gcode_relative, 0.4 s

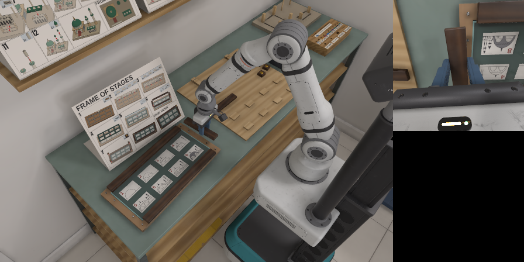R 471 142 72, 1 -1 -100, -13 99 -1, 31. Base. Camera -80 797 1129, 42 -46 -78, -72 -69 2

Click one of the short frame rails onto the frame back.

G91 G1 X-2.7 Y12.5 Z-23.0 A-0.1 B0.2 C-1.8 S18.6
